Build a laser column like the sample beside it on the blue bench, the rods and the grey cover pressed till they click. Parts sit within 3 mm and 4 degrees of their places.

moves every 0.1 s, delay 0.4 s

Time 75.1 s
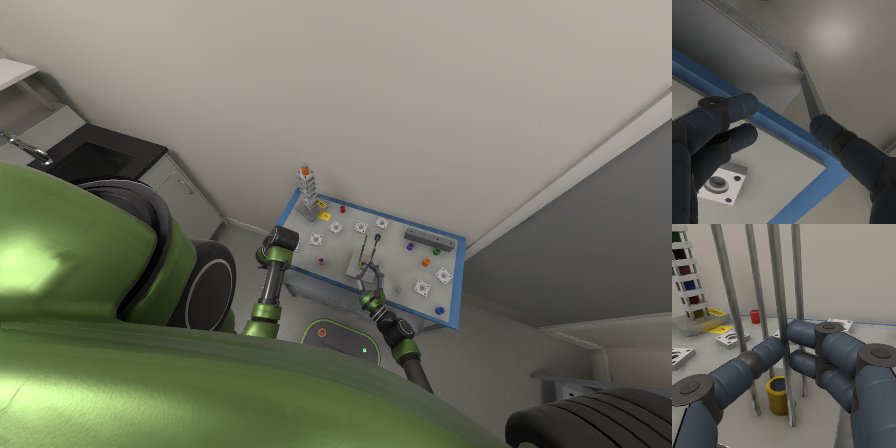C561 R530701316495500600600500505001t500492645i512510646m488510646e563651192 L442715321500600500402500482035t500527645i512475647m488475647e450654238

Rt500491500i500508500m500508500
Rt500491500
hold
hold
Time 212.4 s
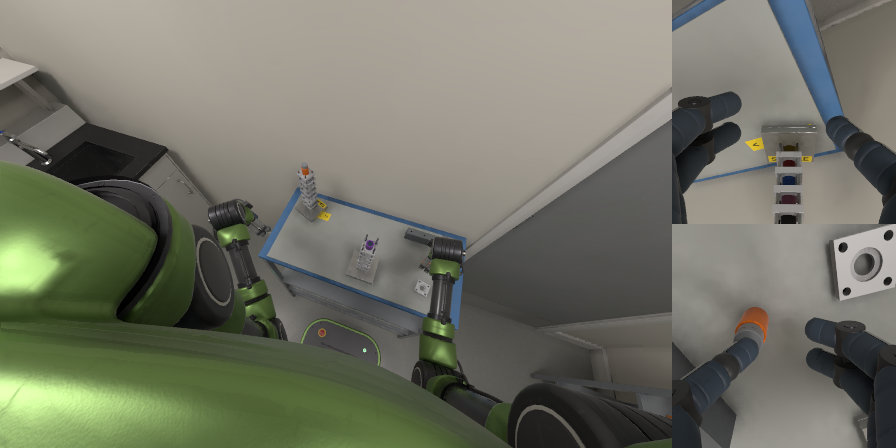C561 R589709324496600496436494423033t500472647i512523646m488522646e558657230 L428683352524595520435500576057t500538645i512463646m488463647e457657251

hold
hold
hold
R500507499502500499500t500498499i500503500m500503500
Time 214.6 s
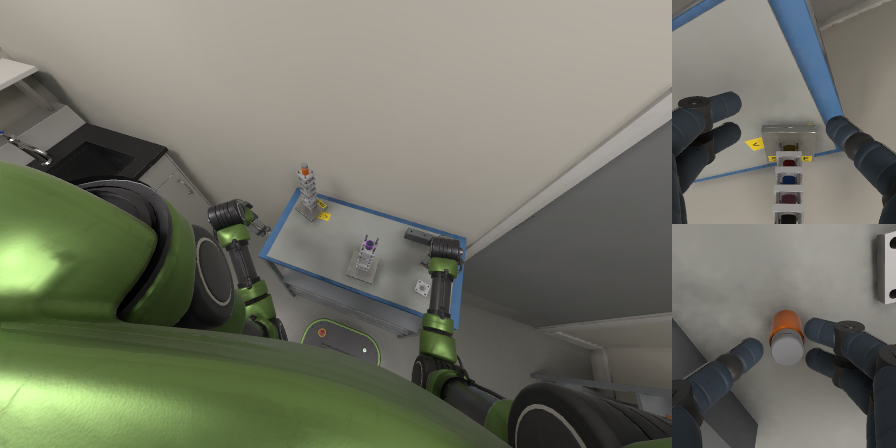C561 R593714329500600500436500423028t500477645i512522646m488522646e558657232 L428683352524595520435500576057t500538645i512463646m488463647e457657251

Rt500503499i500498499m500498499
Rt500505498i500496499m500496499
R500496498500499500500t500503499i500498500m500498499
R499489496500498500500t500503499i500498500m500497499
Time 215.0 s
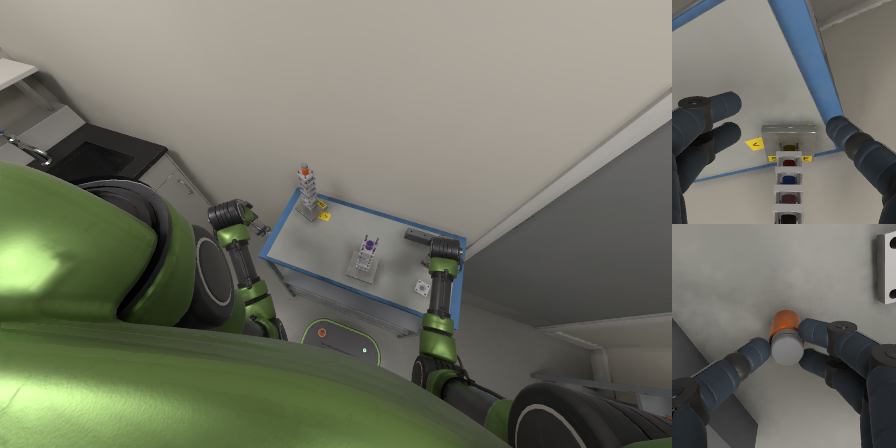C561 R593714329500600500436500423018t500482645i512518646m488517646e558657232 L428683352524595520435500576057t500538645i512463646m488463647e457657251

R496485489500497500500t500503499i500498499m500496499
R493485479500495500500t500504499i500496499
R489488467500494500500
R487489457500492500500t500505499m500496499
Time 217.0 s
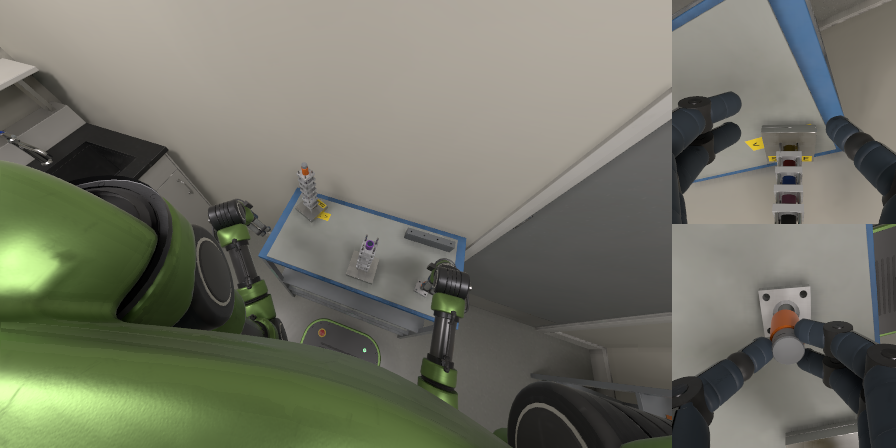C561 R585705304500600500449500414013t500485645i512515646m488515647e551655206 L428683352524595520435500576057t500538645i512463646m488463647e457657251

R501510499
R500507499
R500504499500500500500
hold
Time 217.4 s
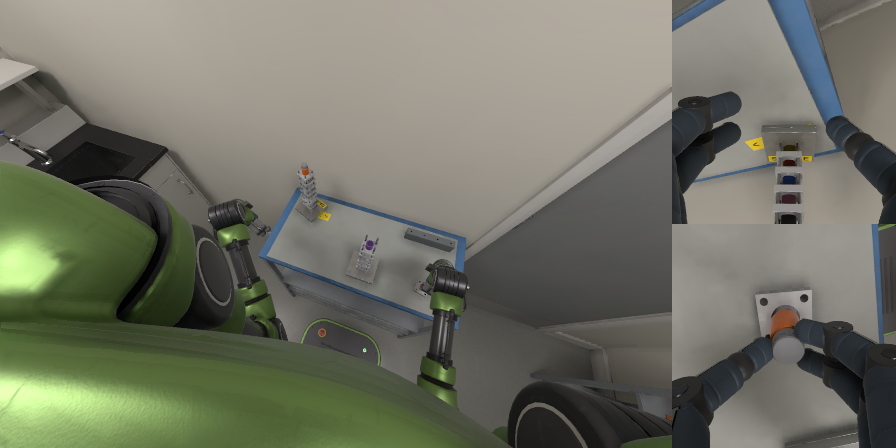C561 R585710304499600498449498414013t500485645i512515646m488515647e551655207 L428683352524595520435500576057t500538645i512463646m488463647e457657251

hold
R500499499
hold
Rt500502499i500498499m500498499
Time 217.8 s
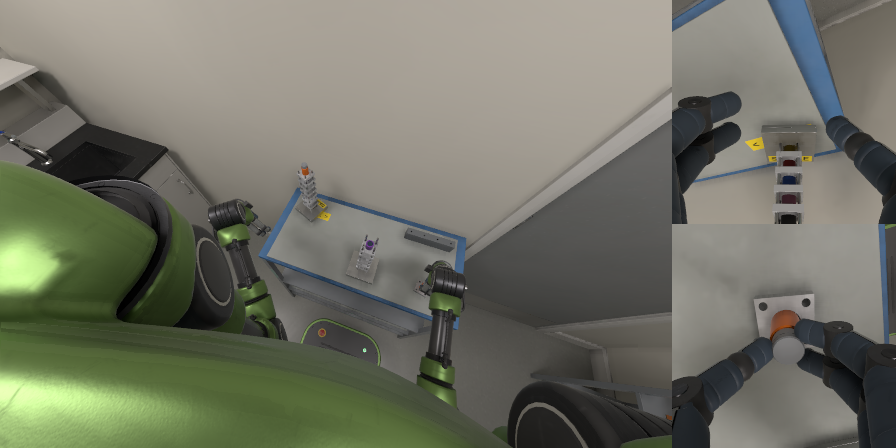C561 R585712304499600498449498414013t500485645i512515646m488515647e551656207 L428683352524595520435500576057t500538645i512463646m488463647e457657251

Rt500501500i500499500m500499500
Rt500499500i500502500m500502500
Rt500497500i500503500m500503500
Rt500496500i500504500m500504500
Rt500492500i500508500m500508500
Rt500484500i500516500m500515500
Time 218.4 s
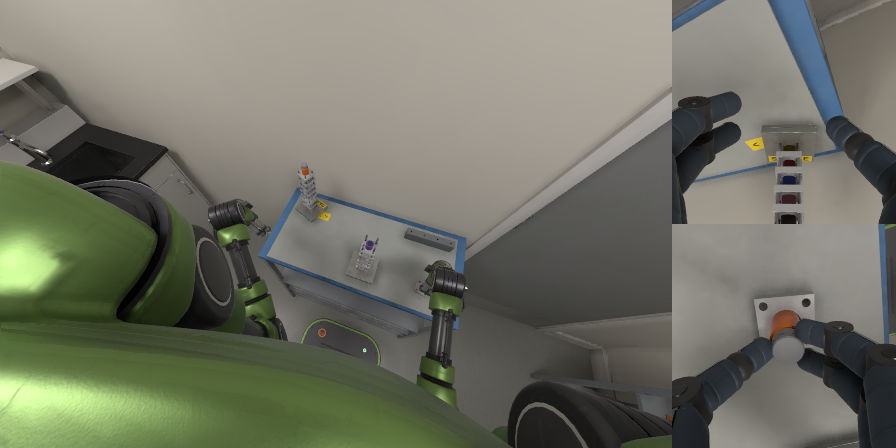C561 R585712304499600498449498414015t500484645i512516646m488516647e551656207 L428683352524595520435500576057t500538645i512463646m488463647e457657251

Rt500480500i500519500m500519500
Ri500514500
hold
hold
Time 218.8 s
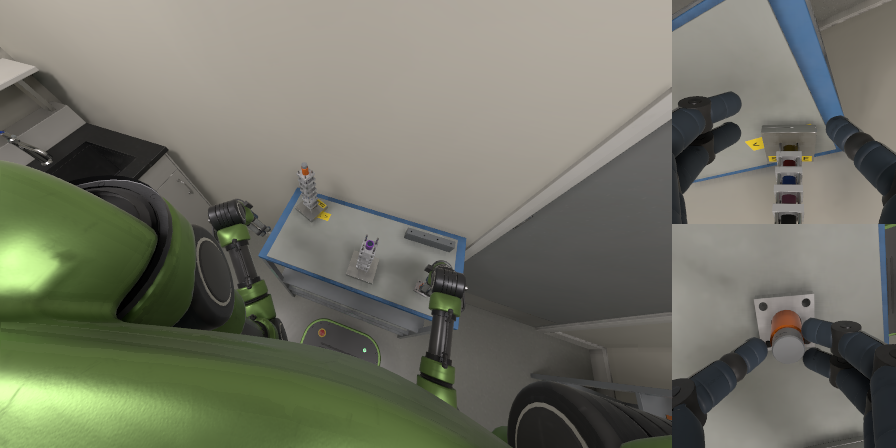C561 R585712304499600498449498414027t500478645i512522646m488522647e551656207 L428683352524595520435500576057t500538645i512463646m488463647e457657251

hold
R500504499
R499511498
R499518498501501500500
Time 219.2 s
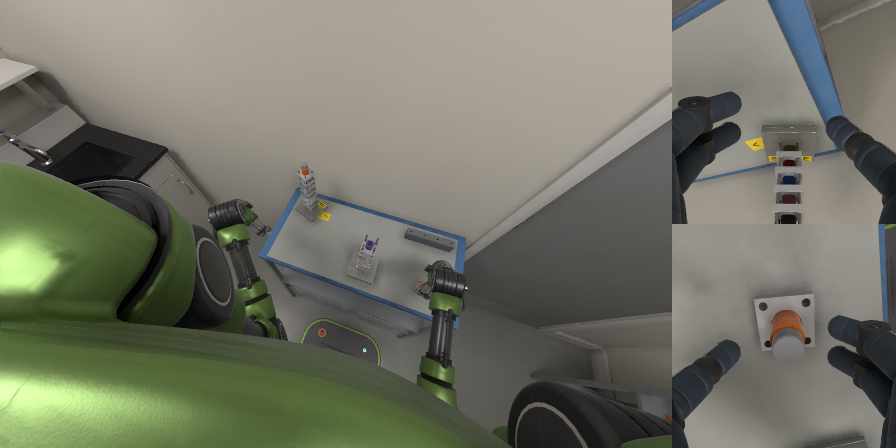C561 R585712304499600498449498414061t500460645i512538646m488538647e551656207 L428683352524595520435500576057t500538645i512463646m488463647e457657251

R499523497
R499523497502501499500
R499521498
R499515498
hold
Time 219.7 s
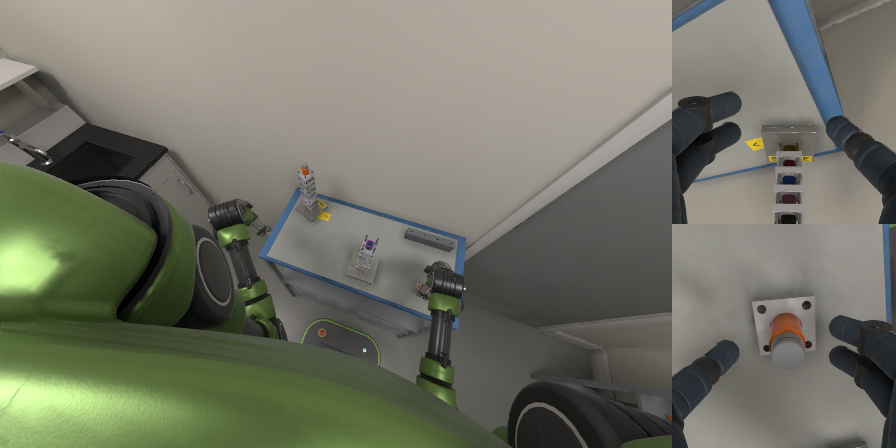C561 R585715304499600498449498414061t500460645i512538646m488539647e551656207 L428683352524595520435500576057t500538645i512463646m488463647e457657251

hold
R500501499
hold
hold
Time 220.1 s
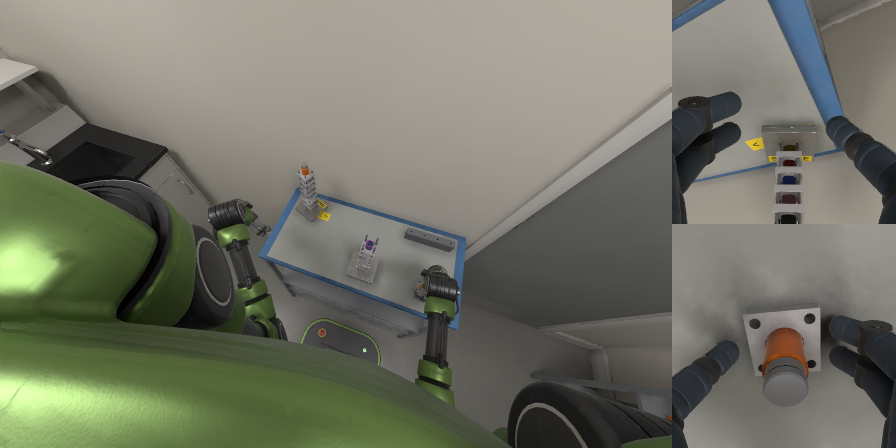C561 R585722303500600499448499415061t500460645i512538646m488539647e551655206 L428683352524595520435500576057t500538645i512463646m488463647e457657251

Rt500504500i500496500m500496500
Rt500505500i500495500m500495500
Rt500505500i500495500
Rt500505500i500495500m500495500
Rt500505500i500495500m500495500
Rt500505500i500495500m500495500
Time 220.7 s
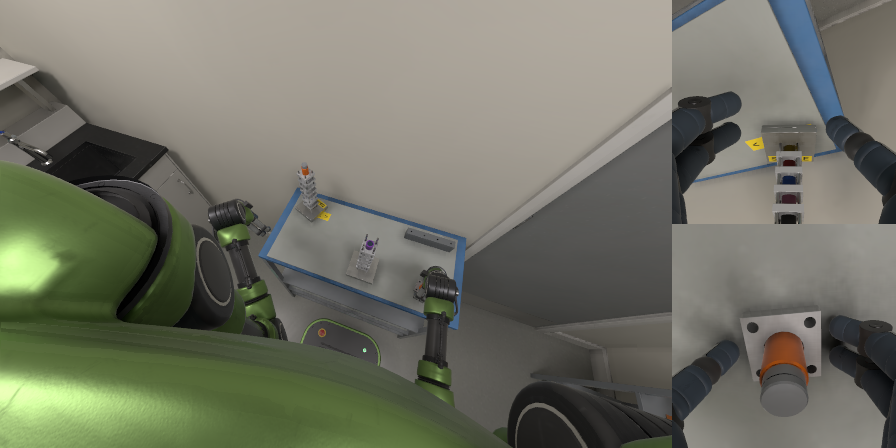C561 R585723303500600499448499415061t500461645i512538646m488539647e551655206 L428683352524595520435500576057t500538645i512463646m488463647e457657251

Rt500501500i500499500m500495500
Rt500499500m500495500
Rt500503499i500498499m500498499
Rt500507499i500495499m500496499
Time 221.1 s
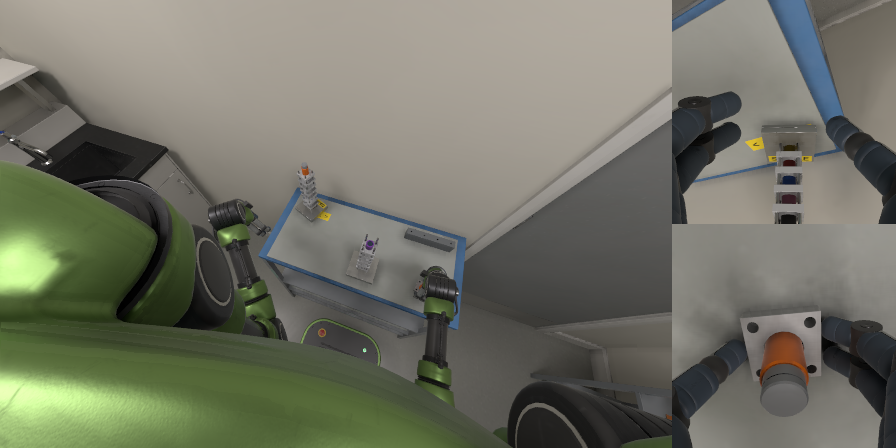C561 R585723303500600500448499415049t500467645i512532647m488534647e551655206 L428683352524595520435500576057t500538645i512463646m488463647e457657251

Rt500511498i500493499m500495499
Rm500494499
R500498499i500493499
R497489501500499500500i500492499m500493499
R494478503500498500500
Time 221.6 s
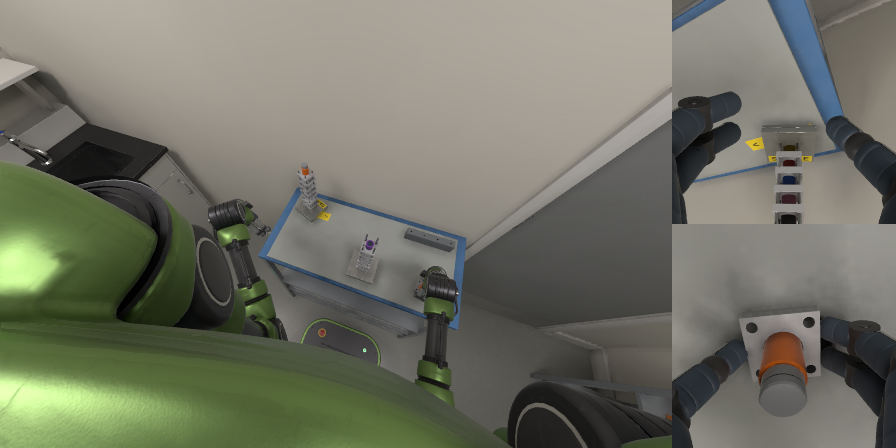C561 R585723303500600500448499415047t500467645i512531646m488531647e551655206 L428683352524595520435500576057t500538645i512463646m488463647e457657251

R486465508500496500500
R477455512500495500500
R470446515500494500500
R466441515500495500500
R464438514500495501500
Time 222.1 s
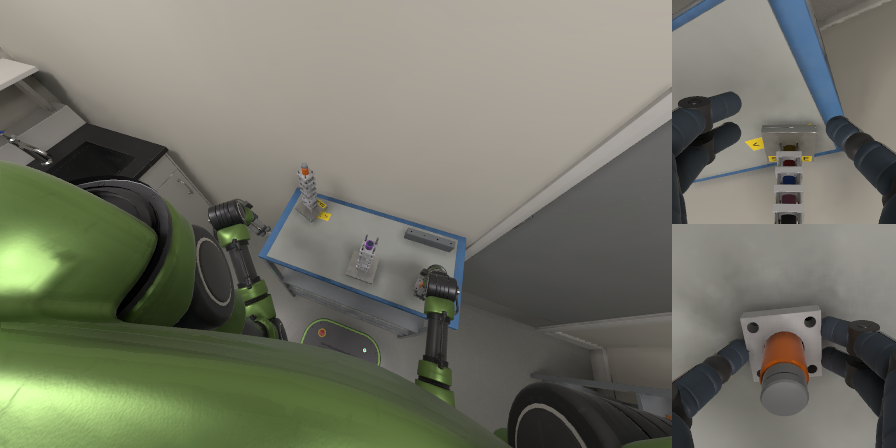C561 R584720303500600500449500414046t500469645i512531647m488531647e551655206 L428683352524595520435500576057t500538645i512463646m488463647e457657251

R463436513500495501500
R463436512500495501500
R463435512500495500500
R463436511500496500500
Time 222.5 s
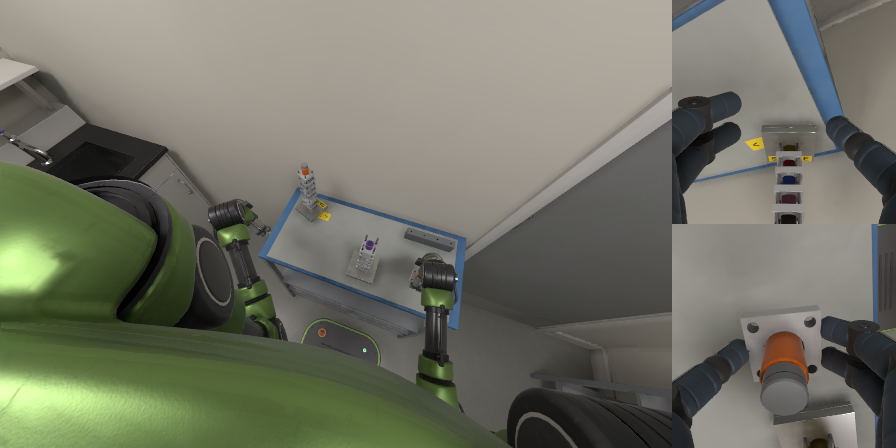C561 R574702308500600500454500411046t500468645i512531647m488531647e554656208 L428683352524595520435500576057t500538645i512463646m488463647e457657251

R462437512500496500500
R459439513500496501500
R457442515500495501500
R452447516
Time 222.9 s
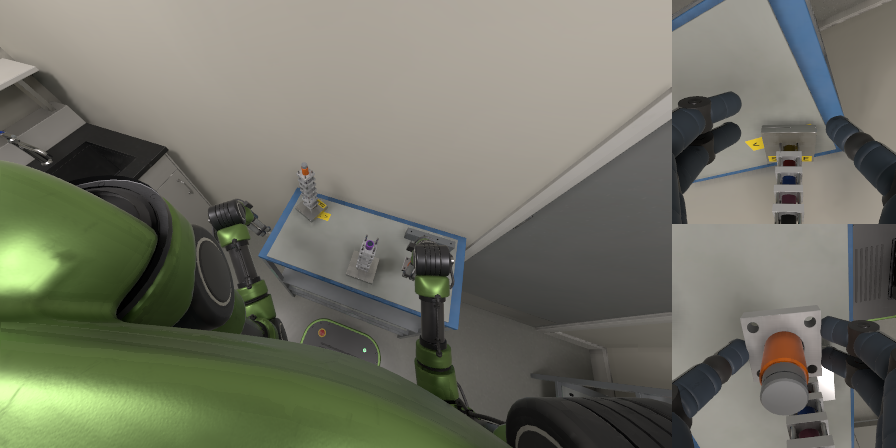C561 R562681313500600500459500409046t500469645i512531647m488531647e557657215 L428683352523595520435500576057t500538645i512463646m488463647e457657251

R449454517
R448465516500499500500
R451477515
R457488512
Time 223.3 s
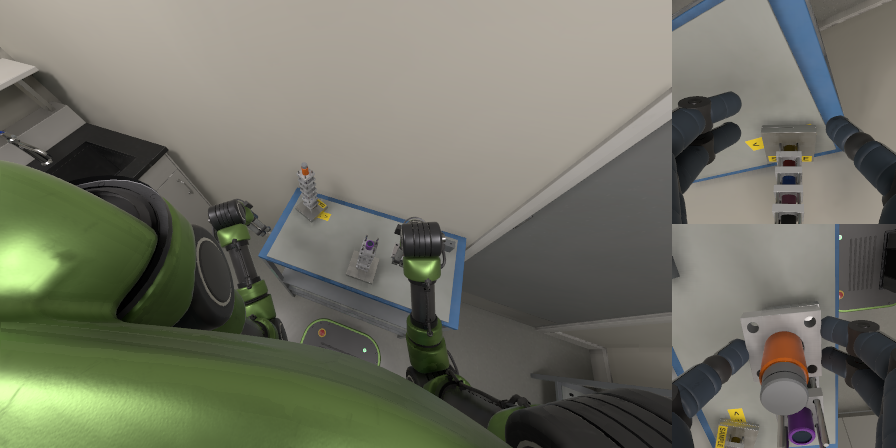C561 R549662317500600500464500407046t500469645i512531647m488531647e556657230 L428683352523595520435500576057t500538645i512463646m488463647e457657251

R466495509
R478499504
hold
hold
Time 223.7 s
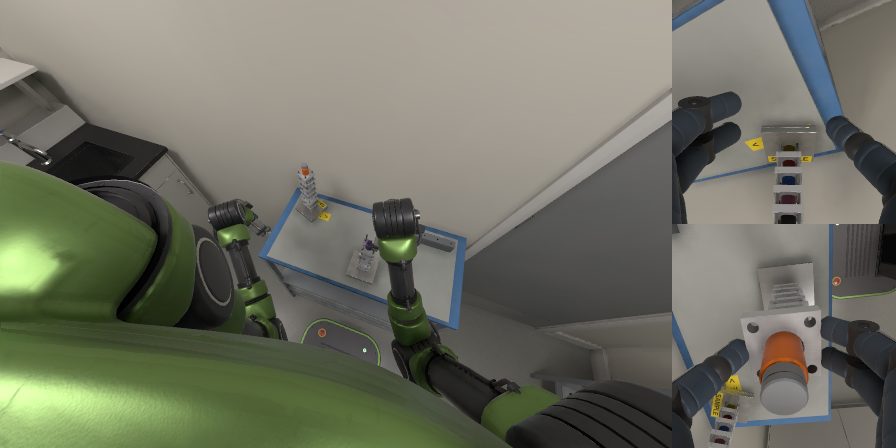C561 R534651322500600500465500406046t500469645i512531647m488531647e549655246 L428683352524595520435500576057t500538645i512463646m488463647e457657251

hold
R501499499
hold
hold
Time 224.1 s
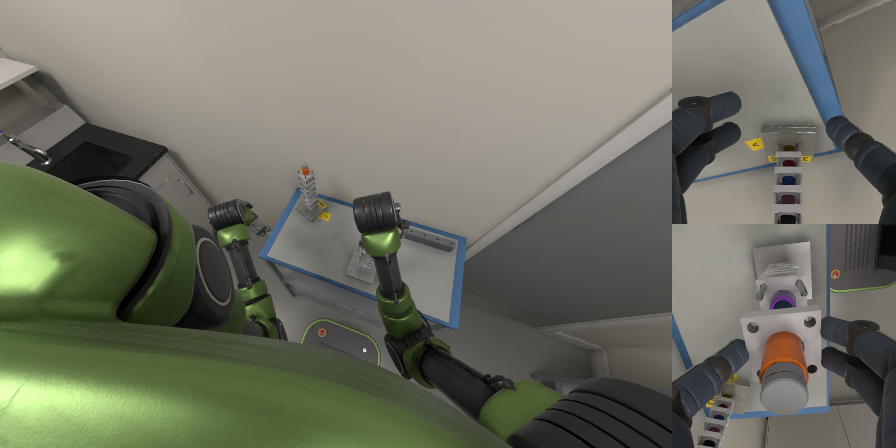C561 R525651325500600500465500406046t500469645i512531647m488531647e545653250 L429683352524595520435500576057t500538645i512463646m488463647e458657251

R503504498
R505509496
R507513496
R507514496500499500500
R505513497
R503512497
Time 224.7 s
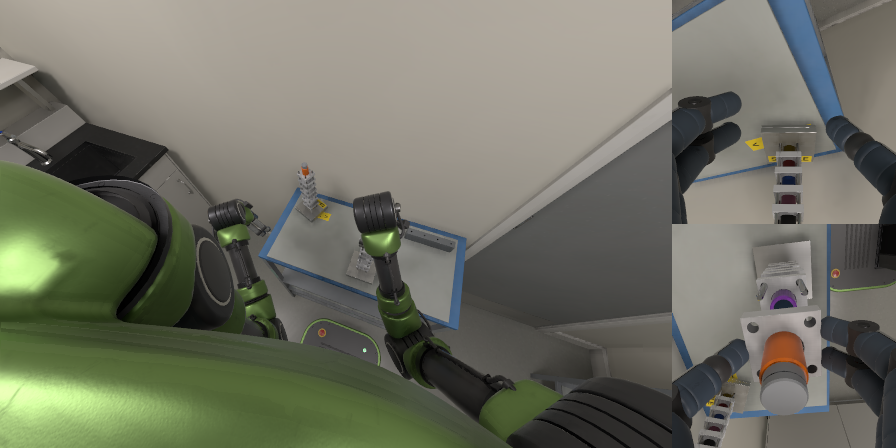C561 R525651325500600500465500406046t500469645i512531647m488531647e545653250 L428683352524595520435500576057t500538645i512463646m488463647e457657251

R501510498
R500508499
R500506499
hold
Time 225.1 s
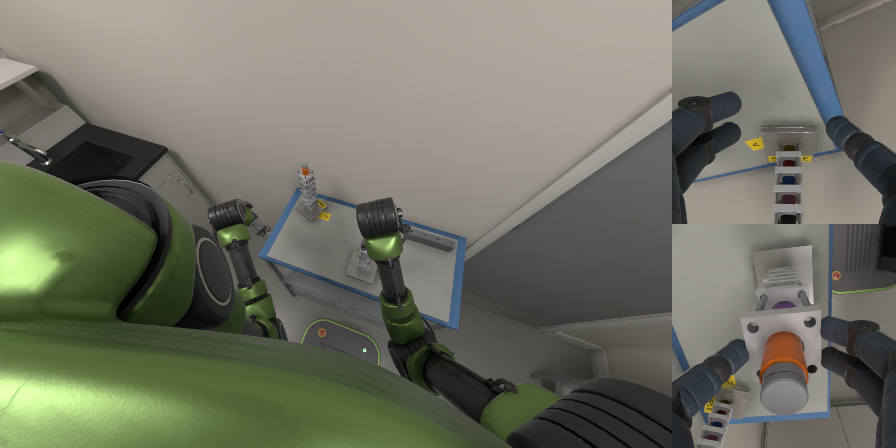C561 R527655324500600500466500406046t500469645i512531647m488531647e547655247 L428683352524595520435500576057t500538645i512463646m488463647e457657251

hold
hold
hold
R501504498
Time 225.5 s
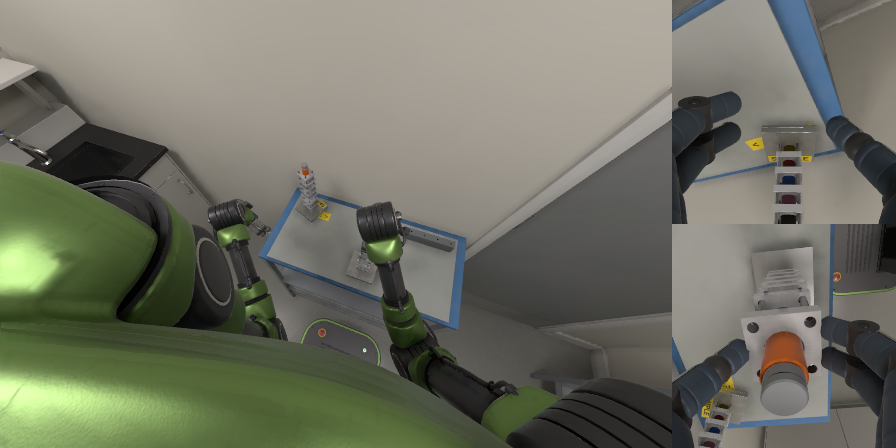C561 R527658324500600500466500406046t500469645i512531647m488531647e548655245 L428683352524595520435500576057t500538645i512463646m488463647e457657251

R501508498
R501512498
R500511499
R500507499
hold
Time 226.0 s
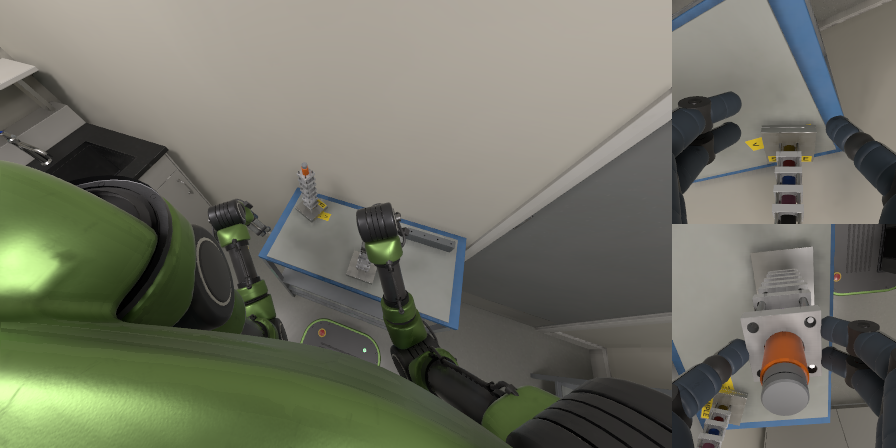C561 R527659324500600500466500406046t500469645i512531647m488531647e549655244 L428683352524595520435500576057t500538645i512463646m488463647e457657251

hold
hold
R501500498t500506499i500494499m500495499
Rt500502500i500498500m500498500
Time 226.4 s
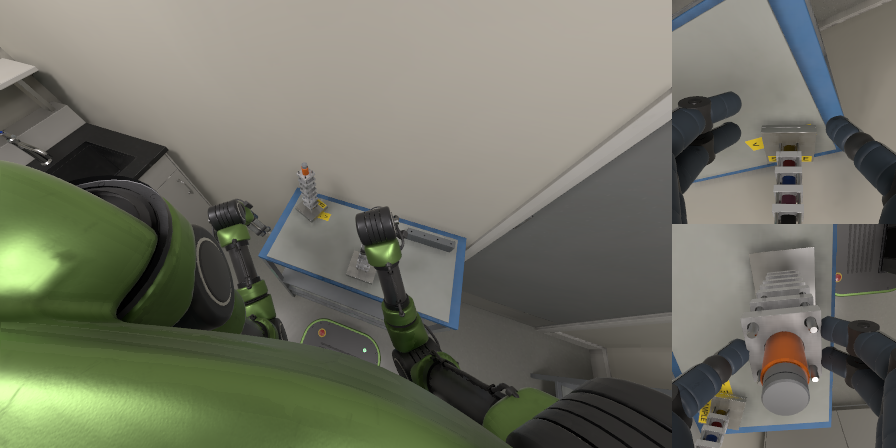C561 R527663324500600500466500406046t500469645i512531647m488531647e549656242 L428683352524595520435500576057t500538645i512463646m488463647e457657251

Rt500499500i500501500m500501500
Rt500498500i500502500m500502500
R500500499t500497500i500504500m500504500
Rt500496500i500504500m500505500
Rt500496500i500504500m500504500
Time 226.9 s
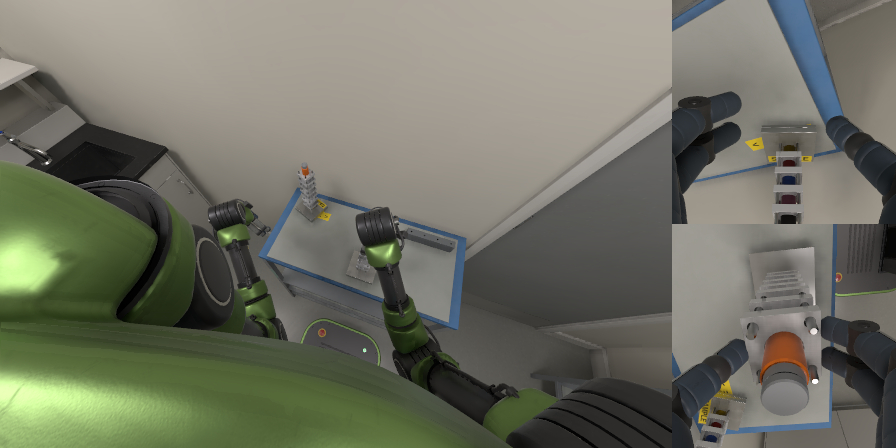C561 R527663324500600500466500406046t500468645i512531647m488531647e550656242 L428683352524595520435500576057t500538645i512463646m488463647e457657251

Rm500502500
R500498499
R500489499
R497479500
R489473502
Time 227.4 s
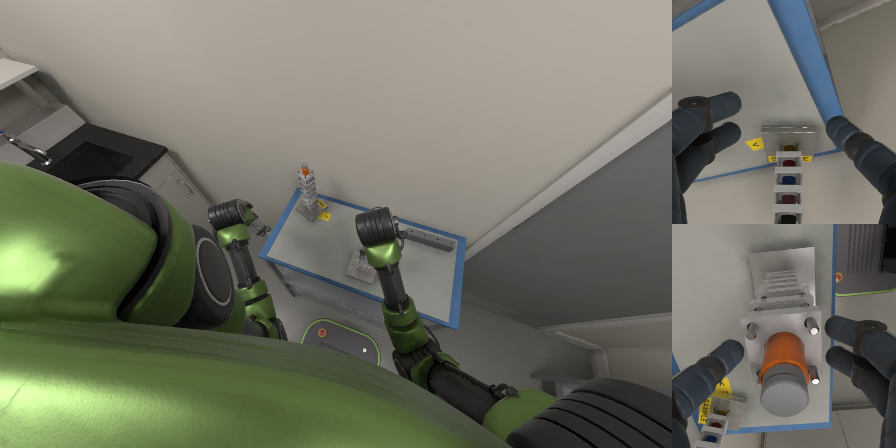C561 R527663324500600500466500406056t500463645i512536647m488537647e550656242 L428683352524595520435500576057t500538645i512463646m488463647e457657251

R479474505
R466482504
R456490500
R446498491
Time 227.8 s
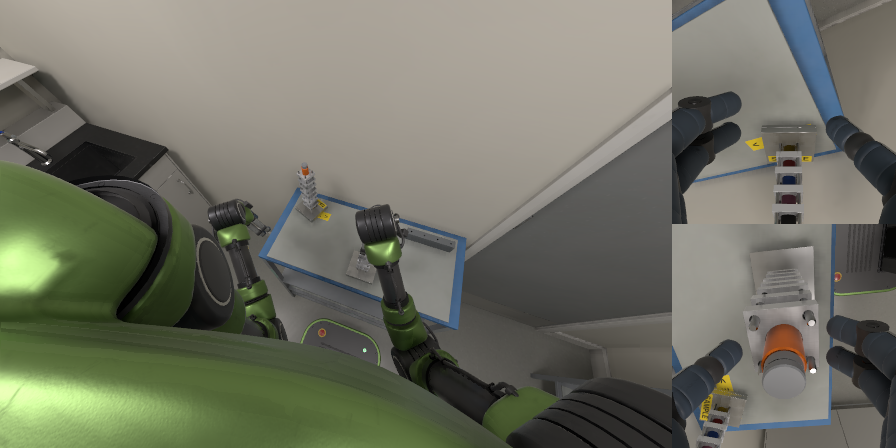C561 R527660324500600500466500406057t500462645i512537647m488537647e549655243 L428683352524595520435500576057t500538645i512463646m488463647e457657251

R439502484
R436501480
R436498480
R442494483
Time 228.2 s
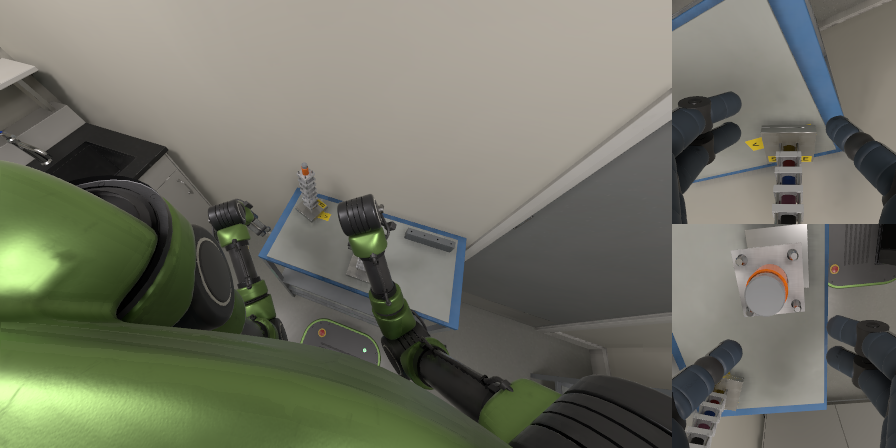C561 R516654325500600500466500406058t500462645i512537647m488537647e543653250 L428683352524595520435500576057t500538645i512463646m488463647e457657251

R450493485
R460493488
R470493489
R482495492
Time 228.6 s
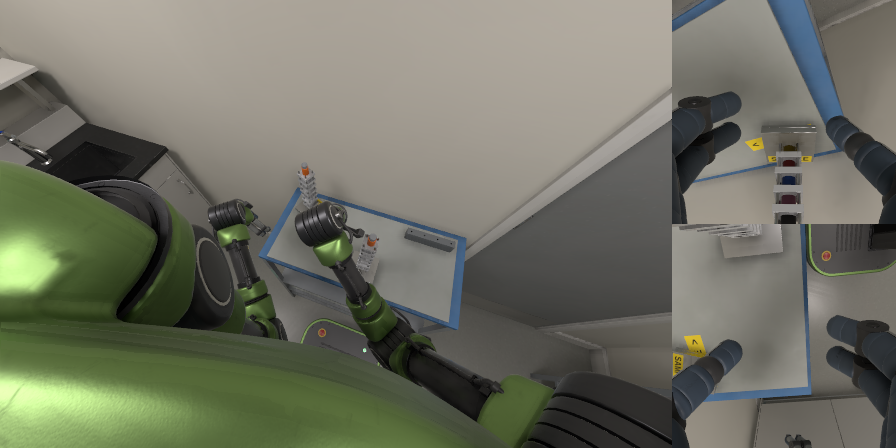C561 R495654320501600500466500406058t500462645i512537647m488537647e535651251 L429683352524595520435500576057t500538645i512463646m488463647e457657251

R491497495
hold
hold
hold
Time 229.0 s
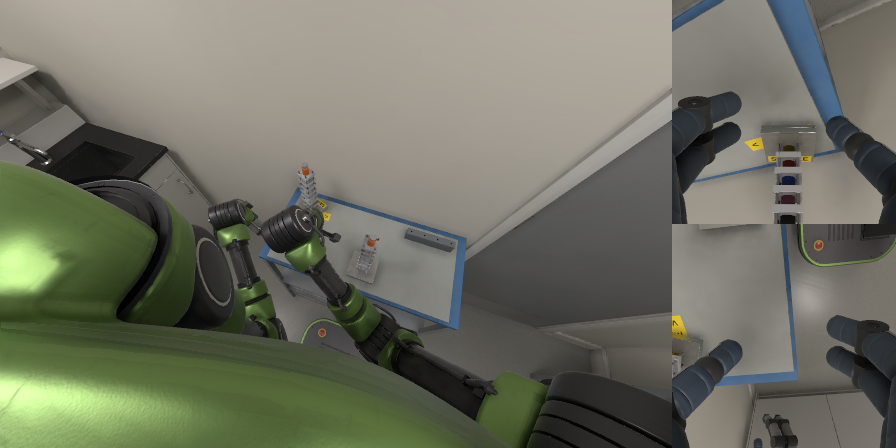C561 R482652316501600500466500406058t500462645i512537647m488537647e528649252 L429683352524595520435500576057t500538645i512463646m488463647e458657251

hold
hold
hold
hold
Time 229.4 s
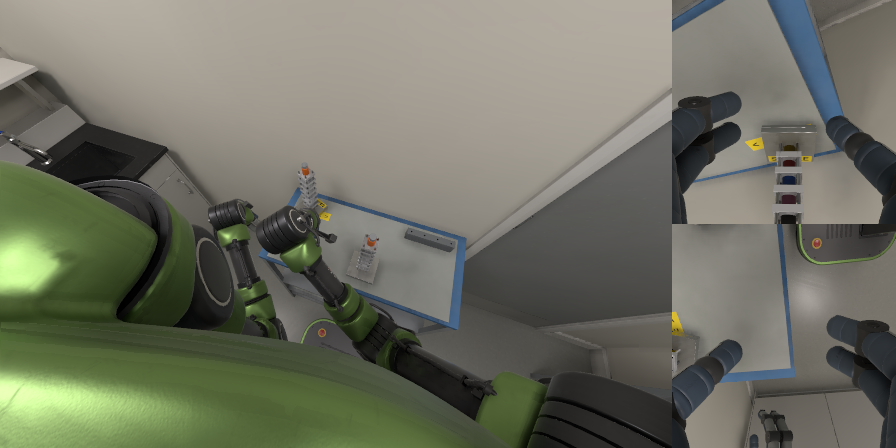C561 R481652315500600500466500406058t500462645i512537647m488537647e526648253 L429683352524595520435500576057t500538645i512463646m488463647e458657251

hold
hold
hold
hold
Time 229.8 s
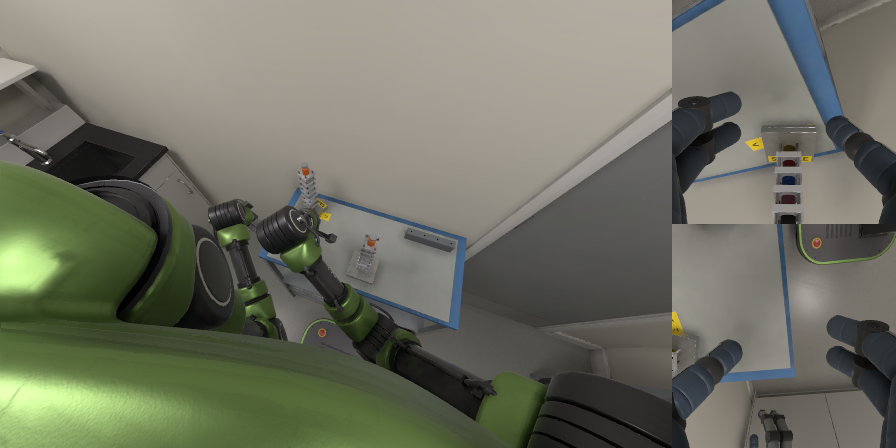C561 R481652315500600500466500406058t500462645i512537647m488537647e526648253 L429683352524595520435500576057t500538645i512463646m488463647e458657251

hold
hold
hold
hold
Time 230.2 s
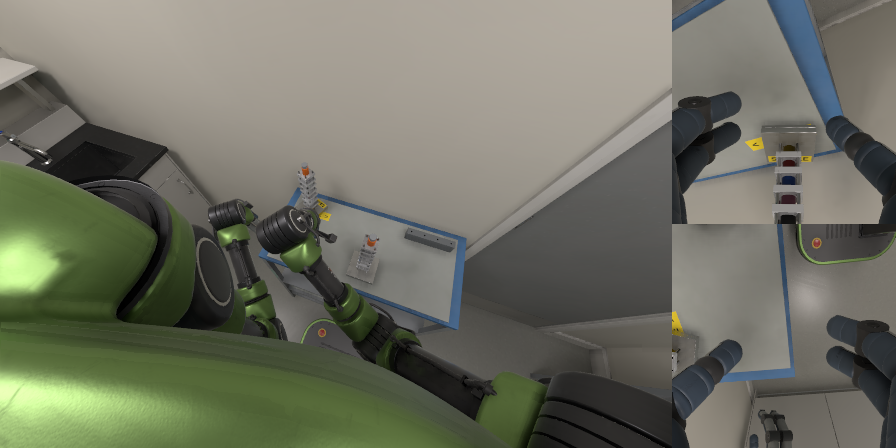C561 R481652315500600500466500406058t500462645i512537647m488537647e526648253 L429683352524595520435500576057t500538645i512463646m488463647e458657251

done
